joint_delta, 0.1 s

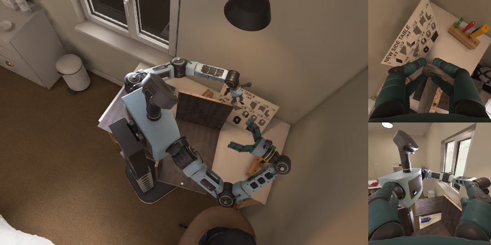R joints 30 62 15 97 -15 102 -132, 312 -302 1479, -28 96 0, 96 28 -1, 112, tips 18 -73 127, 19 73 127, -19 73 127, -19 -73 127. L joints 82 2 -71 64 63 -82 118, 597 -74 1198, 35 -22 -91, -51 -86 1, 11, tips 18 14 132, 19 -14 131, -19 -14 131, -19 11 129. Torso joints 875. Base. Camera -177 -432 2448, 29 29 -91, 82 -57 8

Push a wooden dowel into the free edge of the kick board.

R511501488495499499499500t500499499i500500500m500500500r500500500 L486501490495490514496501t500500500i500499500m500500501r500507505 T499 B500500500
